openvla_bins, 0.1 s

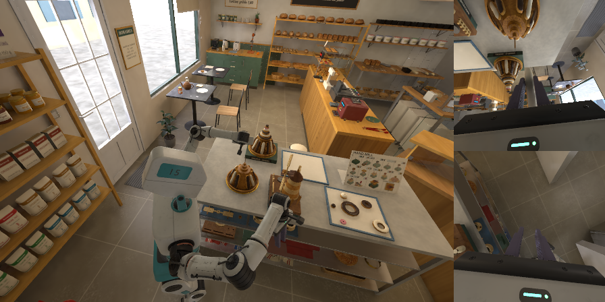R 253 428 894, 13 87 48, -72 42 -56, 32. L 106 -58 1305, 5 6 100, -99 -11 6, 23. Base. Camera 1202, 5 -77 -64

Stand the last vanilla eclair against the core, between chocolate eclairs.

128 128 128 128 128 128 63 128 150 138 121 127 128 39 128 128 128
